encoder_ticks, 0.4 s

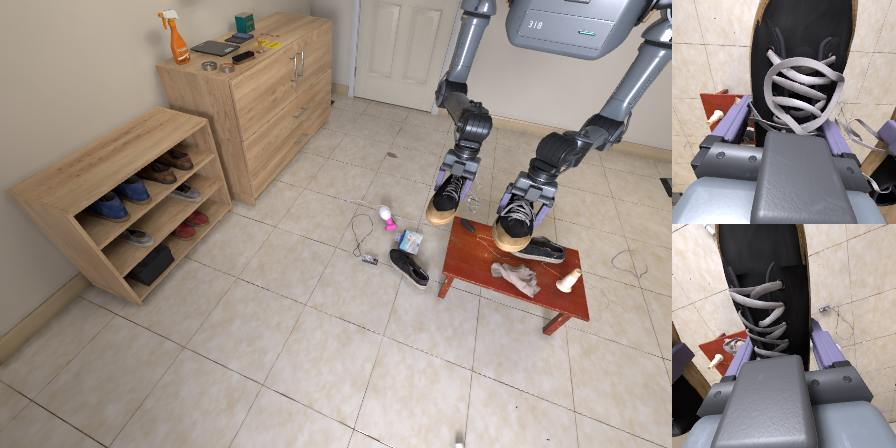R joints 7 2 -26 100 11 -99 15, 463 -102 778, 14 0 -99, 0 -100 0, 70. L joints 6 -1 -19 100 -11 -99 30, 463 98 778, 14 0 -99, 0 -100 0, 87. Torso joints 407. Base. Camera 1303 -37 1405, -61 -34 -72, -51 86 3
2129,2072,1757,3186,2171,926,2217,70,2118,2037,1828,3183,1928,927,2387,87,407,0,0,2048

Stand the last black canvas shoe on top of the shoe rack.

2130,2073,1757,3188,2171,926,2217,61,2118,2036,1828,3184,1928,927,2388,47,408,16,-3,2035
